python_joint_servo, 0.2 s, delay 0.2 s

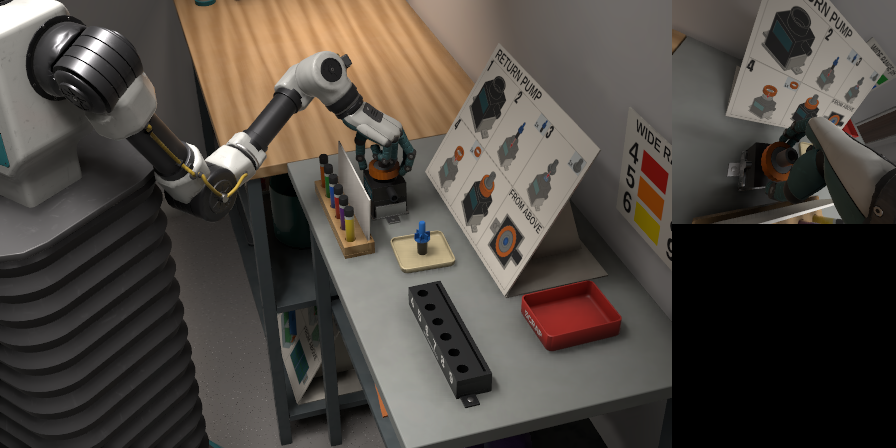R joints 24 0 86 -33 -92 61, 512 -323 96, 1 1 -100, 39 -92 -1, 61, tips 15 9 125, 24 85 125, 7 85 126, -10 41 65, -21 39 59. Torso joints 438. Base. Camera -806 -1240 1098, 64 51 -58, 59 -81 -6
arm.servo_j([0.411, -0.001, 1.500, -0.580, -1.604, 1.059])
arm.gripper.move(0.061)
arm.move_thumb(0.015, 0.009, 0.125)
arm.move_index(0.024, 0.085, 0.125)
arm.move_middle(0.007, 0.085, 0.126)
arm.move_ring(-0.010, 0.041, 0.065)
arm.move_little(-0.021, 0.039, 0.059)
torso.move(0.438)
base.move(0.000, 0.000, 0.000)

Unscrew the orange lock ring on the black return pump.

arm.servo_j([0.638, -0.030, 1.114, -0.678, -1.905, 1.719])
arm.gripper.move(0.052)
arm.move_thumb(0.015, 0.013, 0.125)
arm.move_index(0.024, 0.079, 0.125)
arm.move_middle(0.007, 0.079, 0.126)
arm.move_ring(-0.010, 0.041, 0.066)
